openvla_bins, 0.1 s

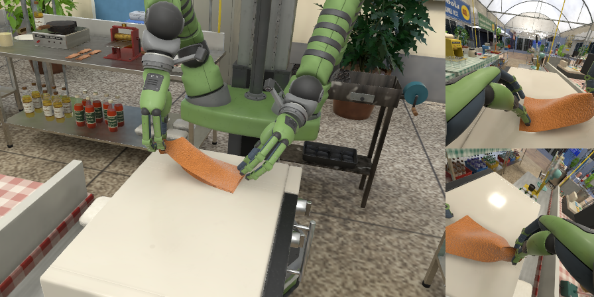R -133 -15 816, -2 81 59, -23 57 -79, 6, tips 15 31 147, 23 52 143, 6 53 143. L 50 43 813, -68 73 9, -12 -23 97, 40, tips 15 -13 146, 23 -68 144, 6 -68 144. Camera 722, 5 -87 -48

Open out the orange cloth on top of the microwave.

128 127 128 128 128 128 0 128 128 128 128 128 128 128 128 128 128 128 128 128 128 128 90 128 128 128 128 128 128 128 128 128
